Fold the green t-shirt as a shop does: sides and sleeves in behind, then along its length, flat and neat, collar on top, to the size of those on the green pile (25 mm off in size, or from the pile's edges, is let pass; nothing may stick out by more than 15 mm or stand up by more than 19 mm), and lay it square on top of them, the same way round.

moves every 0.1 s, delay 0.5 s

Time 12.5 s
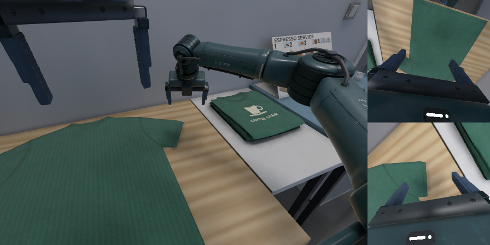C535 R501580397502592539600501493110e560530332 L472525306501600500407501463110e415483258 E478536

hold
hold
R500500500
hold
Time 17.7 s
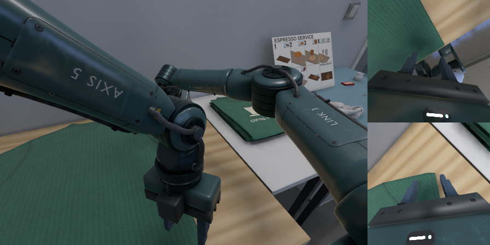C535 R494598408510587549598500480055e544539333 L500586289506598482590487459055e448485268 E478536

L504508496498490502500e493513511
R500501500500500500497 L502503498499497500497e483516514
Le477519515
Le477522515
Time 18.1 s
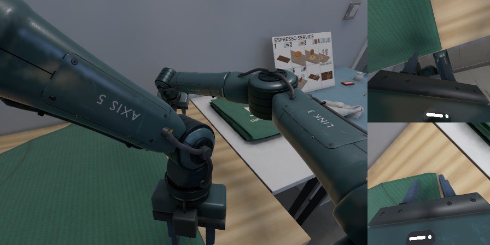C535 R494601409510587549598500480050e543540333 L504593286507598480598490484050e450489272 E478536

Le478525514
Le479527513
Le480530513
Le482532512
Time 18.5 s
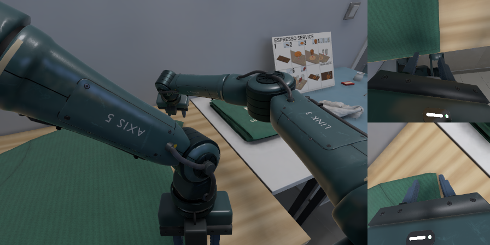C535 R494602409510587549598500480047e542541333 L506597284507597478600492498047e445497278 E478536

R500500501500500500497 L501500501501500500497e484534510
R500502501500500500497 L503504499500495501497e489531508
R499504501 L505510496498489502500e499521506
R499506501 L507514494498485503500e506510504
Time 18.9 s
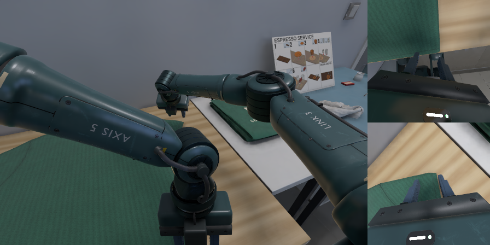C535 R493602409510587549598500480047e542541333 L505597284507597478600492498047e438505283 E478536

R499506501500500500496 L507515493498483503496
R500506502 L507515493497483503500
R500506502 L507514494497484503500
R499504501 L506510496498488502500
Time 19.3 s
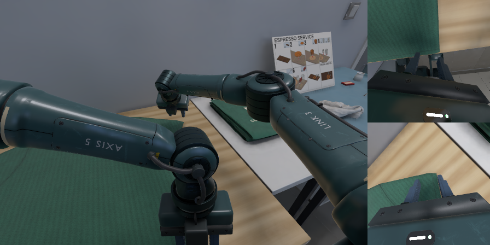C535 R494602409510587549598500480044e542541333 L506597284507597478600493502044e431519287 E478536

hold
R500500500 L500501499500499500500
L500500500
hold
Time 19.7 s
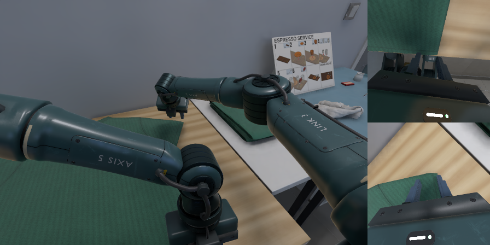C535 R493606410510587549598500479040e540543332 L509605281509597476596498529040e435524289 E478536

R500502500 L500501500
R500504500 L500504500
R500505500 L500506500
R500505500 L500506500
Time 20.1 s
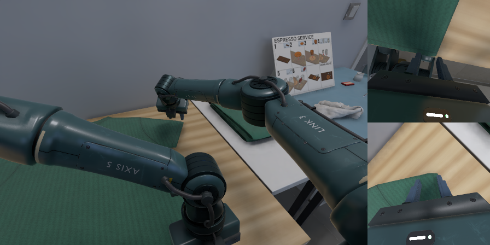C535 R493606410510587549598500479040e540544332 L510607280509596476593500536040e436524289 E478536

R500505500 L500506500
R500505500 L500505500
R500505499 L500505500
R500505499 L500506500
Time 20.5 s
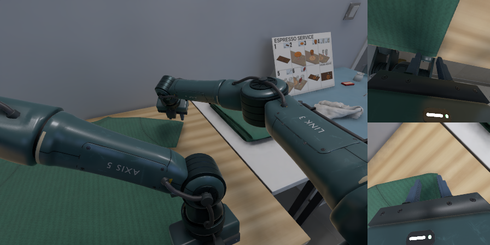C535 R493607410510587549598500479040e540544332 L510607280509597476593500536040e436524289 E478536

R501505500 L500506500
R500505500 L500505500
R500504500 L500504500
hold
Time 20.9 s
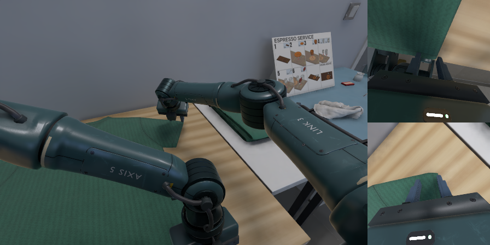C535 R493609410510587549598500479040e540545332 L510610280509597476593500536040e437526290 E478536

hold
hold
R500500500
R500502500 L500502500
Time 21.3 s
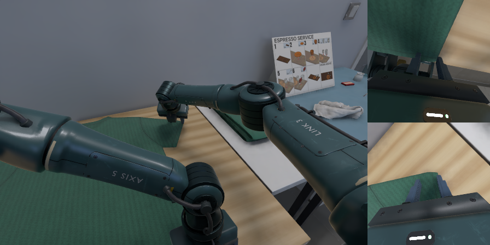C535 R493612410510587549598500479040e539546332 L510612280509597476593500536040e437527290 E478536

R500503500 L500503500
R500504500 L500503500
R500503500 L500502500
R500503500 L500502500
R500503499 L500502500
R500504499 L500503500
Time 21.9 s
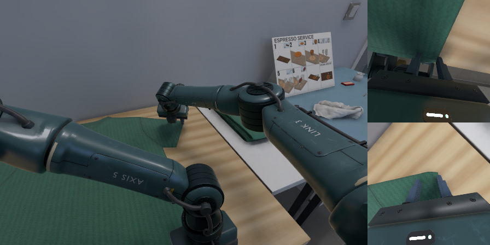C535 R493613410510587549598500479040e539547332 L510613280509597476593500536040e437527290 E478536

L500503500
hold
R500504500
hold
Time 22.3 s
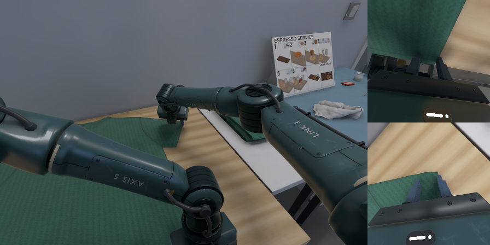C535 R493614410510587549598500479040e539548332 L510614280509597476593500536040e438528290 E478536

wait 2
R499504500 L499503500
R498504500500500499493 L498502499500500500493
R498505500
R498505500499500500492 L497503499500500500490
R498504500499500500500
R498504500499500500496 L498502500500500500496
